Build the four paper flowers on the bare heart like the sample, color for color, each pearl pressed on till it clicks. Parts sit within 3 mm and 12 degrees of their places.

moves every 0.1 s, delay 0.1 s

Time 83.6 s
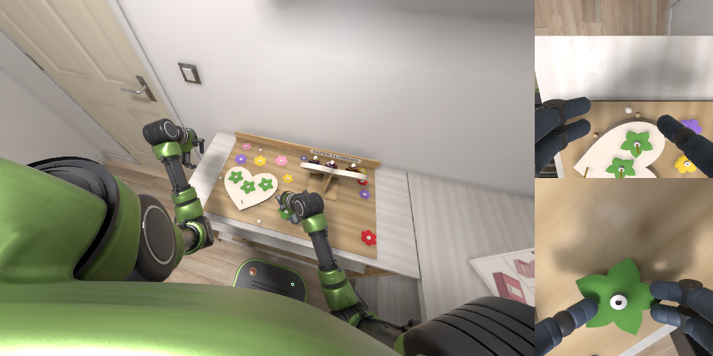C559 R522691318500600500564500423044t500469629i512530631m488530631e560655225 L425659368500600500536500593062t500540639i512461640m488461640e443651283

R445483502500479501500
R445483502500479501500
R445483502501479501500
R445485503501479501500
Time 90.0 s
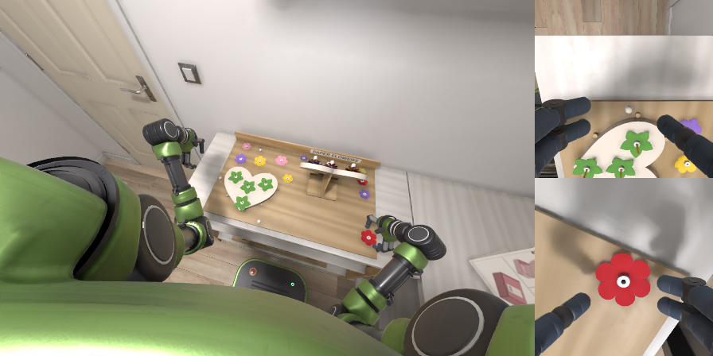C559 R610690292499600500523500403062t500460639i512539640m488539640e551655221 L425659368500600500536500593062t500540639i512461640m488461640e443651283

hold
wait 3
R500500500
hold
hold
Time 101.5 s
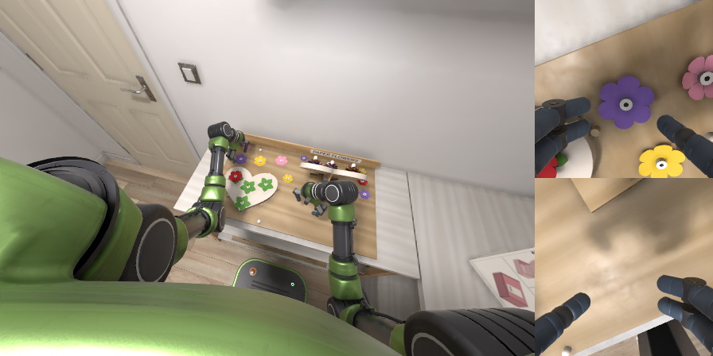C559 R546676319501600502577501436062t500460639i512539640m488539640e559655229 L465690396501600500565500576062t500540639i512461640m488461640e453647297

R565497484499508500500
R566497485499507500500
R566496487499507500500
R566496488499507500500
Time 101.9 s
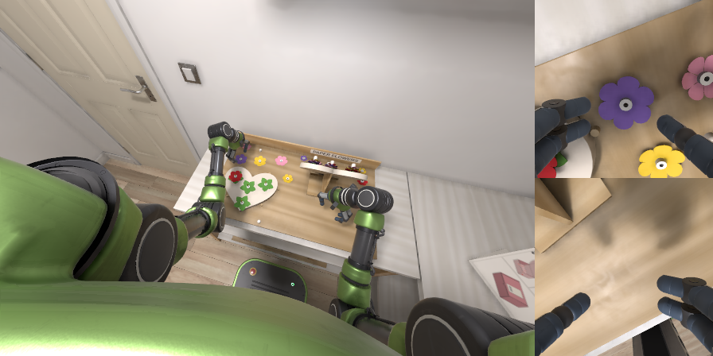C559 R572675313500600501570501429062t500460639i512539640m488539640e558655226 L465690396501600500565500576062t500540639i512461640m488461640e453647297

R565497489499507500500
R558498490499506499500
R547498492499505499500
R529498495
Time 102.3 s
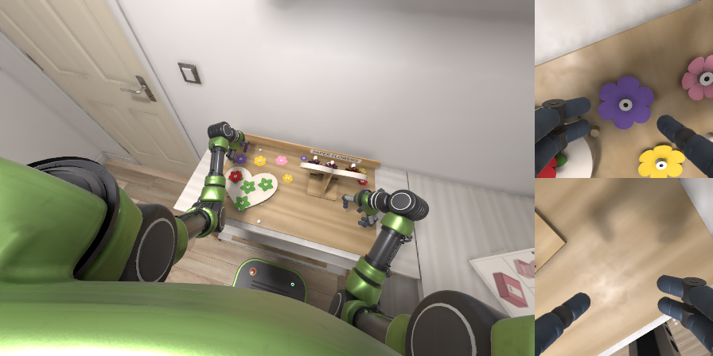C559 R592674310500600501564501423062t500460639i512539640m488539640e561655231 L465690396501600500565500576062t500540639i512461640m488461640e453647297

hold
hold
hold
hold
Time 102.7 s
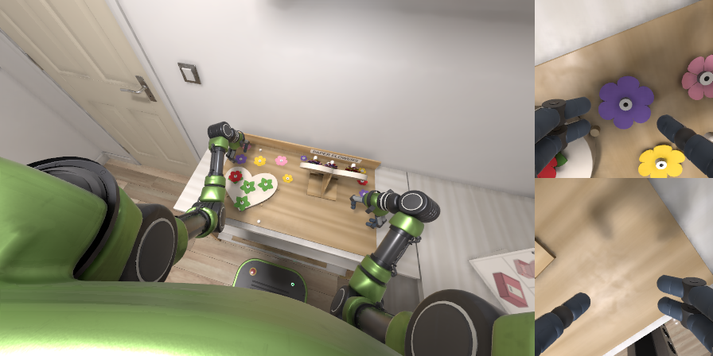C559 R596674309500600500563500423062t500460639i512539640m488539640e562655232 L465690396500600500565500576062t500540639i512461640m488461640e453647297

hold
hold
R499500500 L501499500
hold
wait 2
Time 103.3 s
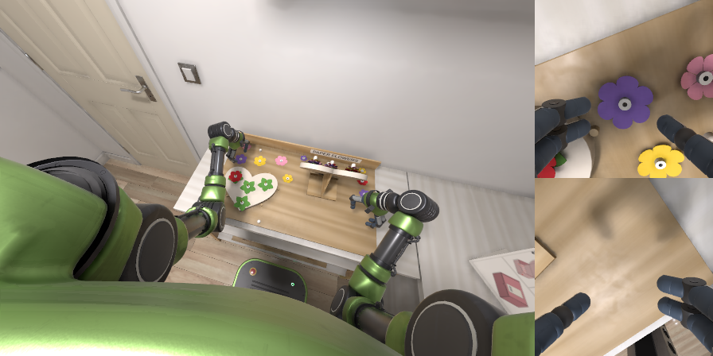C559 R596674310500600500563500423062t500460639i512539640m488539640e562655232 L465690396500600500565500576062t500540639i512461640m488461640e453647297

L499510499500501501500
L498519500500502501500
L498522500
L499516500
L500509499
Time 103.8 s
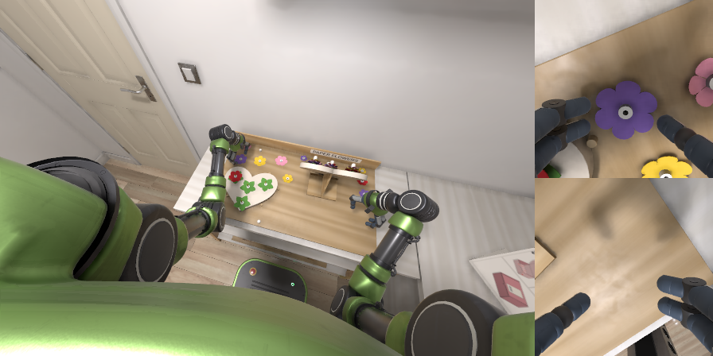C559 R596674310500600500563500423062t500460639i512539640m488539640e562655232 L465695396500600500566501575062t500540639i512461640m488461640e453647297

hold
hold
L500502499t500496494i500504494m500504494
L500504499t500495493i500505493m500505493
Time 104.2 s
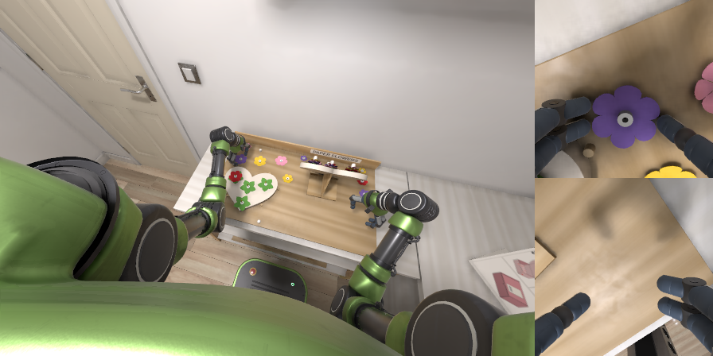C559 R596674310500600500563500423062t500460639i512539640m488539640e562655232 L465697396499600500567500575062t500540639i512461640m488461640e453647297

L500504499t500495493i500504493m500504493
L500502499t500495495i500504495m500504495
L500501499t500495497i500505497m500504497
Lt500495499i500505499m500505499
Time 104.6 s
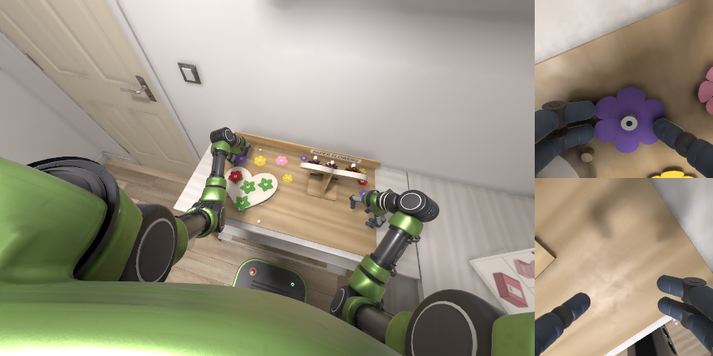C559 R596674310500600500563500423062t500460639i512539640m488539640e562655232 L465699396500600500567501575049t500534631i512467632m488467632e453647297

Lt500501500i500499500m500505500
Lm500502500
L500498499t500497499i500502499m500501499
L500495499
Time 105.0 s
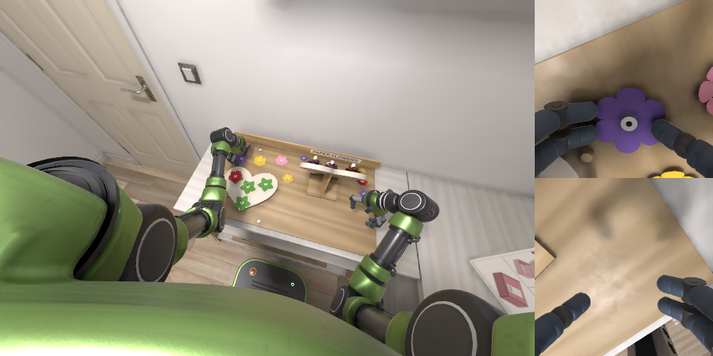C559 R596674310500600500563500423062t500460639i512539640m488539640e562655232 L465699396500600500567501575046t500533630i512469631m488471631e453647297

L500491499
L501487498
L505481494500501500500
L512476488500502500500
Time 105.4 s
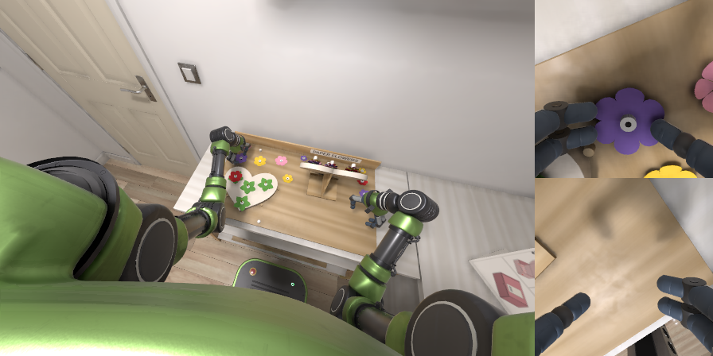C559 R596674310500600500563500423062t500460639i512539640m488539640e562655232 L465696396500600500567500575046t500532630i512469631m488470631e453647296

L523473476499504500500
L532474466499505500500
L537477458499506500500
L538481454500506500500
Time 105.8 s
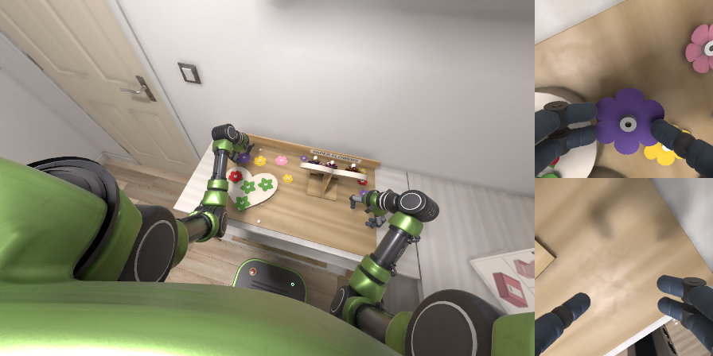C559 R596674310500600500563500423062t500460639i512539640m488539640e562655232 L472688389499600499569501572046t500532630i512469631m488470631e455649292

L537486451500506500500
L536489450500506500500
L536491449499506499500
L536492450499506499500
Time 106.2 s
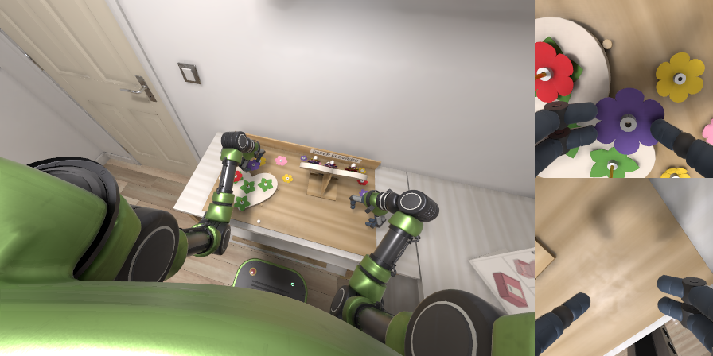C559 R596674310500600500563500423062t500460639i512539640m488539640e562655232 L485682373499600500575501567046t500532630i512469631m488470631e457652280

L536495449500506499500
L535498451500506500500
L530503457500505500500
L523506466499504499500
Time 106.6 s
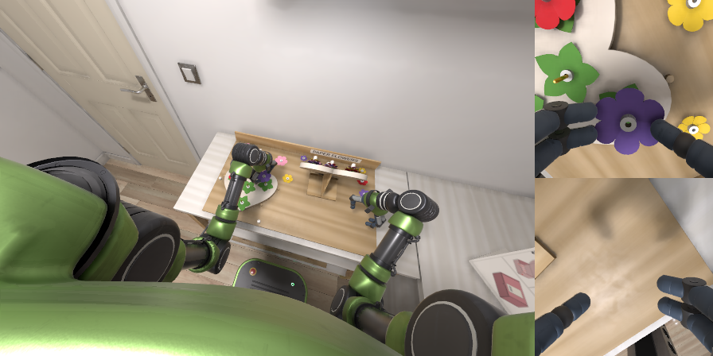C559 R596674310500600500563500423062t500460639i512539640m488539640e562655232 L498680355499600500579500561046t500532630i512469631m488470631e456655269

L514505479
L506503490500501499500
hold
L499500499
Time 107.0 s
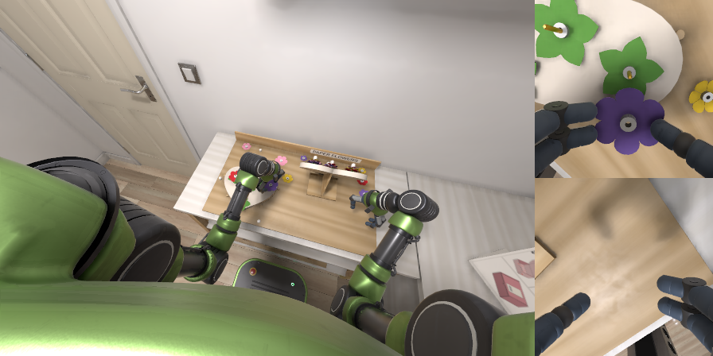C559 R596674310500600500563500423062t500460639i512539640m488539640e562655232 L505682347500600500581500558046t500532630i512469631m488470631e455655263

hold
L498499502
L488502515
L479505527
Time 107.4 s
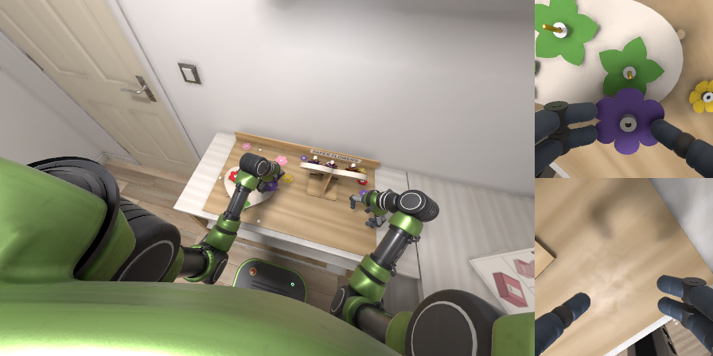C559 R596674310500600500563500423062t500460639i512539640m488539640e562655232 L504682347500600500581500558046t500532630i512469631m488470631e455655263

L480507525
L489507514
L496507503
L499506499
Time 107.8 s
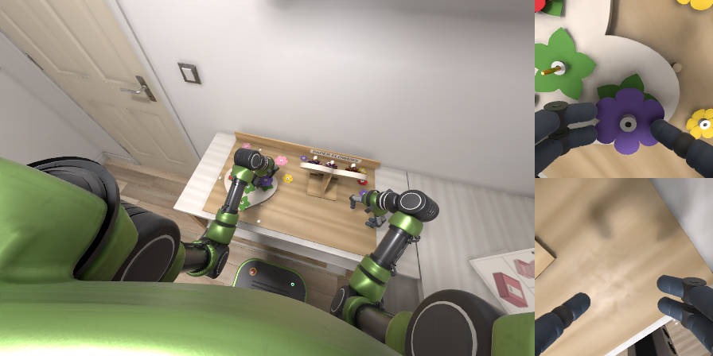C559 R596674310500600500563500423062t500460639i512539640m488539640e562655232 L499685354500600500581500558046t500532630i512469631m488470631e456655267

L500507498
L500510499
L500515499
L499517499
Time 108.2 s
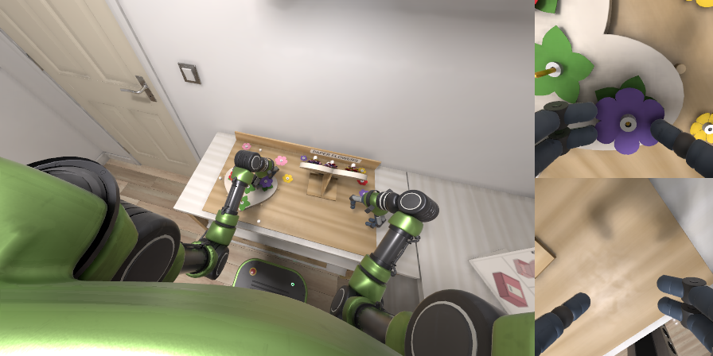C559 R596674310500600500563500423062t500460639i512539640m488539640e562655232 L499689355500600500581500558046t500532630i512469631m488470631e455655266

L499513499
hold
hold
hold
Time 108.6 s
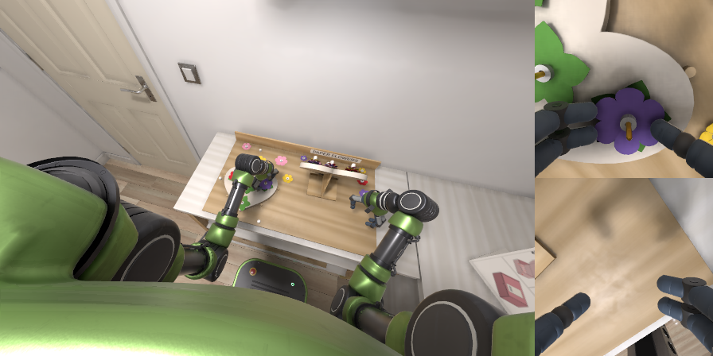C559 R596674310500600500563500423062t500460639i512539640m488539640e562655232 L499692354500600500581500558046t500532630i512469631m488470631e455655265

L501498500t500498499
L502495501t500499500i500501500m500501500
L502493501t500501500i500499500m500499500
L501490500t500503502i500498502m500498501
L500487500t500504504i500497504m500497503
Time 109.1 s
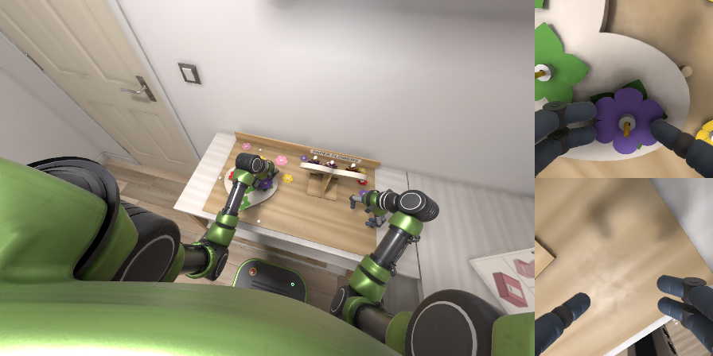C559 R596674310500600500563500423062t500460639i512539640m488539640e562655232 L499691355500600500581500558047t500532630i512468631m488468631e455655266

L500483499t500505505i500496505m500496505
L500480499t500506507i500495507m500494508
L501479501i500496505
L506479512500503500500
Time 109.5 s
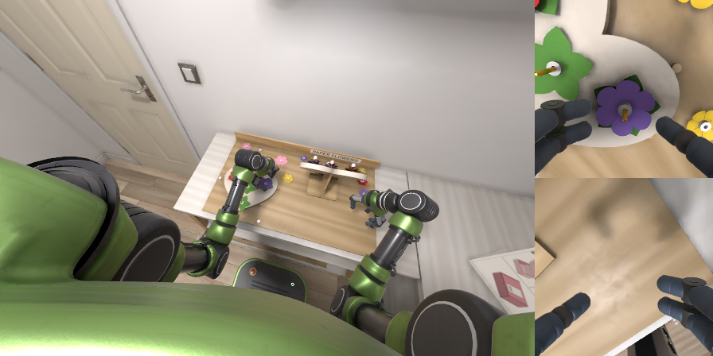C559 R596674310500600500563500423062t500460639i512539640m488539640e562655232 L499684355500600500581500558061t500540638i512461639m488462639e456655268

L513482525500506500500
L521489540500508500500
L525498548500510500500
L528505552500511500500
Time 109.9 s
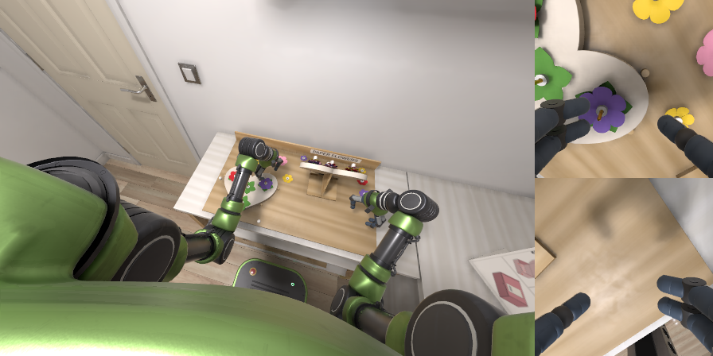C559 R596674310500600500563500423062t500460639i512539640m488539640e562655232 L506680367500600500586500551063t500540638i512461640m488461640e461652282

L528510552500511500500
L528514551500511500500
L526517549501510500500
L522520541501509499500
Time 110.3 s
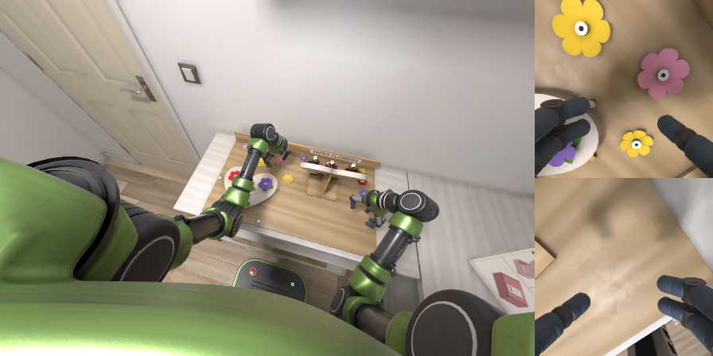C559 R596674310500600500563500423062t500460639i512539640m488539640e562655232 L515685385499600499592501539063t500540639i512461640m488461640e469644300

L516520530501506499500
L509515517501504499500
hold
hold
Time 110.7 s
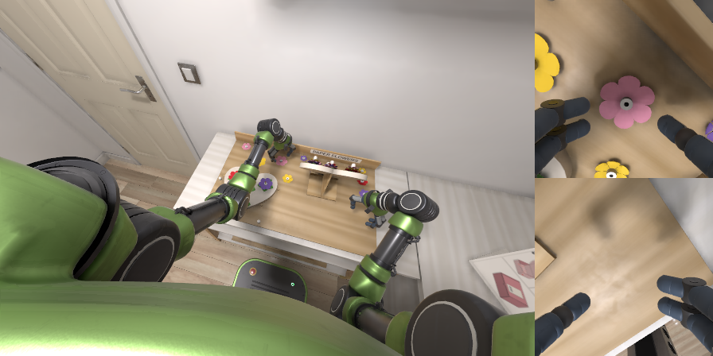C559 R595674309500600500563500423062t500460639i512539640m488539640e562655232 L520690393500600499594501533063t500540639i512461640m488461640e472639307

hold
hold
L499510499500501500500
L499519499500502500500
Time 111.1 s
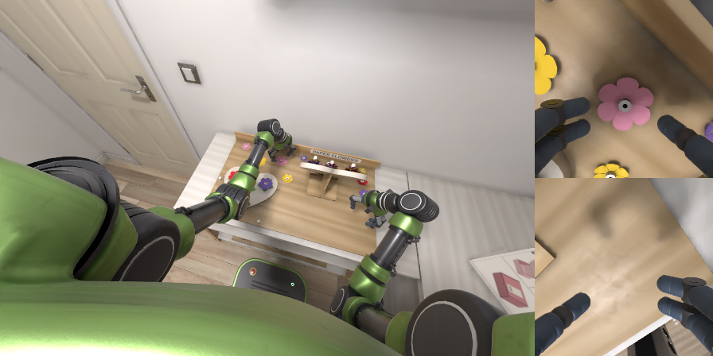C559 R596674310500600500563500423062t500460639i512539640m488539640e562655232 L520690394500600500594500533063t500540639i512461640m488461640e472638307

L499521499500502500500
L499515500
hold
hold
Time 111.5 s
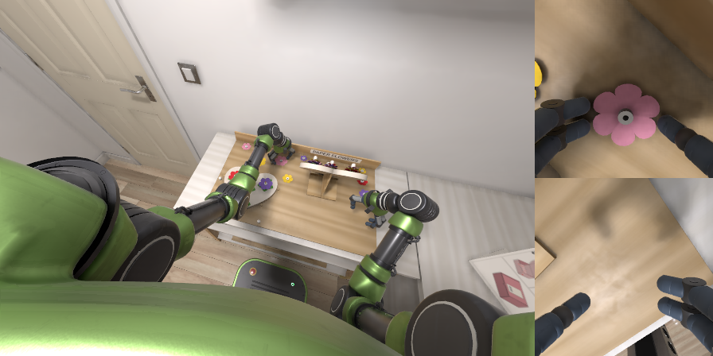C559 R596674310500600500563500423062t500460639i512539640m488539640e562655232 L520697394500600500595500531063t500540639i512461640m488461640e472638307

L500500499
hold
hold
L500502499t500495493i500505493m500505493
L500504499
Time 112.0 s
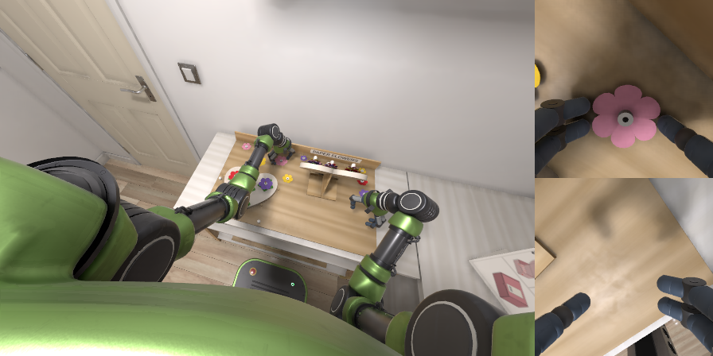C559 R596674310500600500563500423062t500460639i512539640m488539640e562655232 L520698394500600500595500531059t500539637i512463638m488463638e472638308

L499504499t500495493i500505493m500505493
L499503499t500495496i500505496m500504496
Lt500495498i500505498m500505498
Lt500495499i500505499m500504499
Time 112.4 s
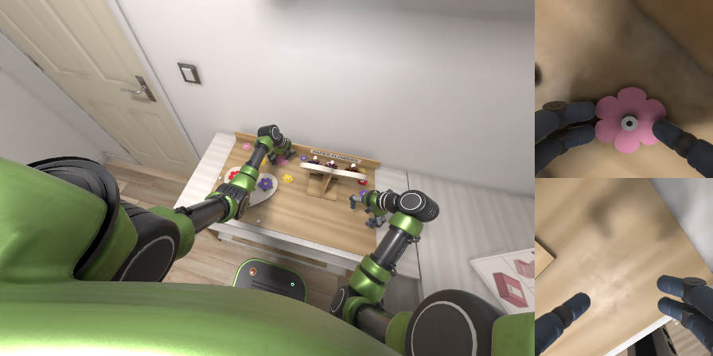C559 R595674310500600500563500423062t500460639i512539640m488539640e562655232 L520699394500600500595500531048t500533630i512468631m488468631e472638308

Lt500499500i500499500m500499500
Lt500499499i500500499m500499500
L500498499
L499496499m500501500
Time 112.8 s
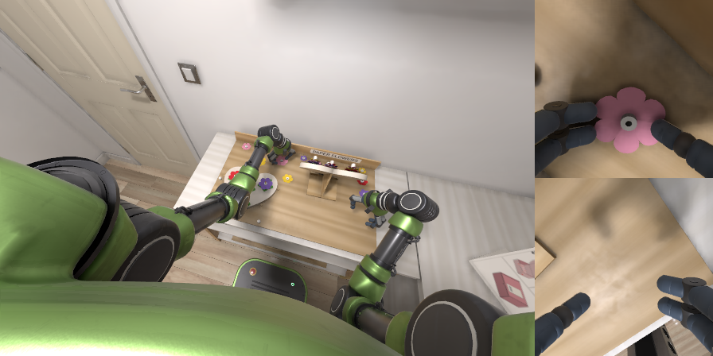C559 R595674310500600500563500423062t500460639i512539640m488539640e562655232 L520699394500600500595500531046t500532630i512469630m488469631e472638308

L499491499t500499500
L498487498t500498499i500502500m500502499
L494482492
L488478484
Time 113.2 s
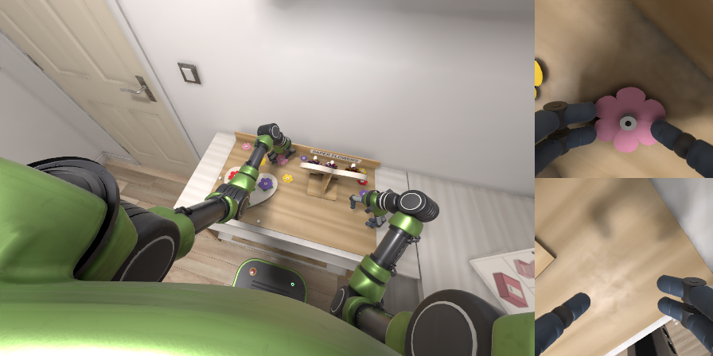C559 R596674310500600500563500423062t500460639i512539640m488539640e562655232 L520696393500600500595500531046t500532629i512469631m488469631e472638307

L478477471500499500500
L470476461500498500500
L465477454499497500500
L463478453499497500500
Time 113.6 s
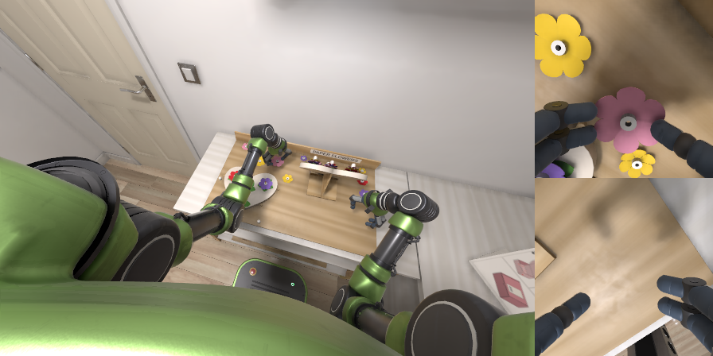C559 R595674310500600500563500423062t500460639i512539640m488539640e562655232 L512688383500600500595500532046t500532629i512469631m488469631e467644299

L463480452499497500500
L463483452
L463487450499497500500
L463492449
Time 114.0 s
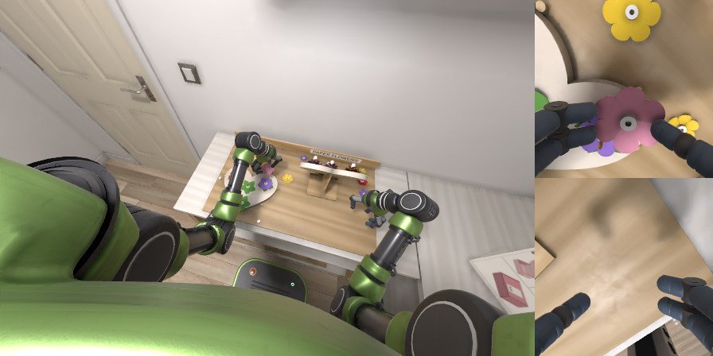C559 R596674310500600500563500423062t500460639i512539640m488539640e562655232 L499681367501600500594499535046t500532629i512469631m488469631e460651283

L463497449499497501500
L464501450500498501500
L469505457500498501500
L475507465
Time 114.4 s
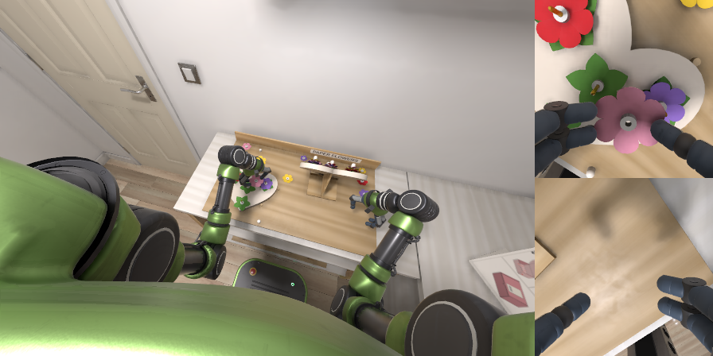C559 R596674310500600500563500423062t500460639i512539640m488539640e562655232 L485681347500600500592500539046t500532629i512469631m488469631e453655261

L485506479
hold
hold
Lt500498500i500503499
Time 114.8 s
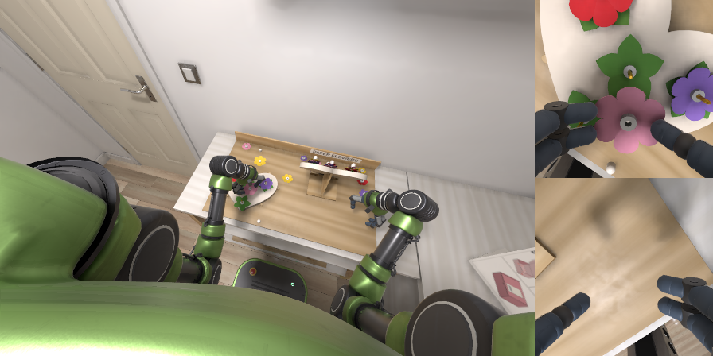C559 R596674310500600500563500423062t500460639i512539640m488539640e562655233 L481682342500600500592500539046t500532629i512469631m488469631e452655255

L500500499500499500500
hold
hold
L492502516
